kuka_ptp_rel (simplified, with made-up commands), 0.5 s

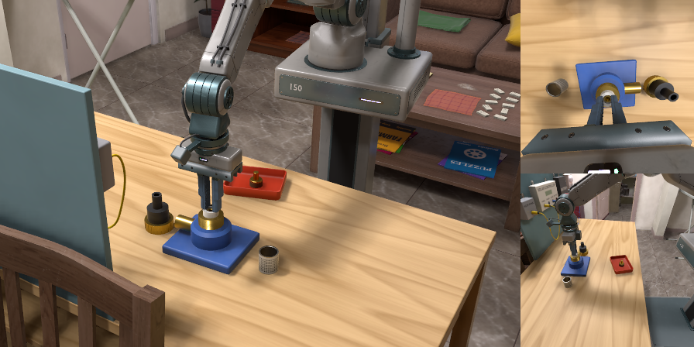R joints 8 62 12 61 -13 59 7, 726 -23 102, 0 0 -100, -3 -100 0, 14. Torso joints 556. Base. Camera 1674 485 787, -80 -34 -50, -40 92 1

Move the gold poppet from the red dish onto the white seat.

PTP_REL {A1 2.55, A2 -10.98, A3 0.78, A4 19.75, A5 -1.43, A6 -11.95, A7 2.90}
GRIP(16.6)
